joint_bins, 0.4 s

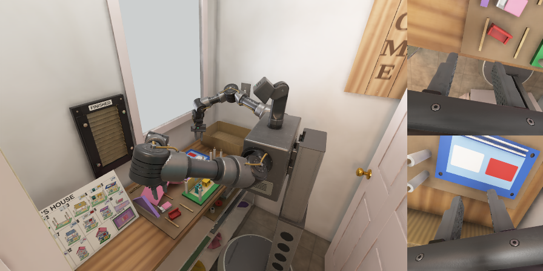R joints 107 21 -126 75 -65 23 30, 623 -259 179, 0 0 -100, 91 41 0, 33. L joints 127 51 -128 120 -72 16 -32, 448 370 242, 0 -1 -100, -11 -99 1, 46. Torso joints 761. Base. Camera -81 851 924, 45 -75 -48, -86 -51 -1

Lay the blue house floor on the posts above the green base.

117 116 126 114 134 128 71 75 128 128 128 128 128 128 128 107 129 128 128 128
